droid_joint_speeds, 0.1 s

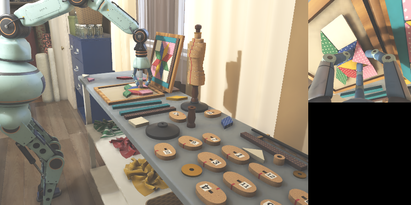R joints 29 56 66 4 51 28, 536 -318 35, 0 0 -100, 51 -86 0, 32, tips 0 -24 146, 21 12 146, -21 12 146. Torso joints 286. Base. Camera 25 -1521 394, 41 85 -33, 90 -44 -1

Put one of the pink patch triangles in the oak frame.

[0.00, 0.00, 0.00, 0.00, 0.00, 0.00, 0.77, 0.000, -0.020, 0.000, 0.024, 0.018, 0.000, -0.020, 0.010, 0.000, 0.000, 0.000, 0.000, 0.00]
